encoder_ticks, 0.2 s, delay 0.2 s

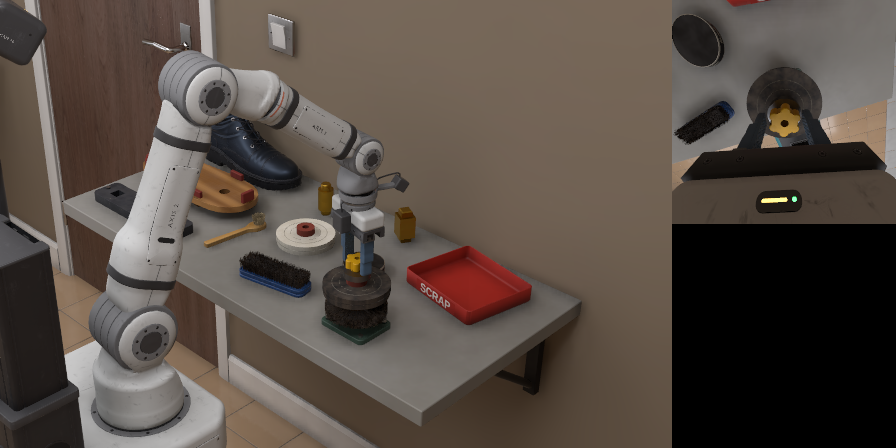R joints 7 16 112 0 52 7, 519 -59 145, 0 0 -100, -24 -97 0, 52. Torso joints 418. Base. Camera -727 -1241 1169, 62 62 -48, 71 -71 1
2131,2227,3319,2046,2643,2125,52,418,0,0,2048

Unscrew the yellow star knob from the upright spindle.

2130,2228,3317,2045,2648,2699,52,418,0,0,2048
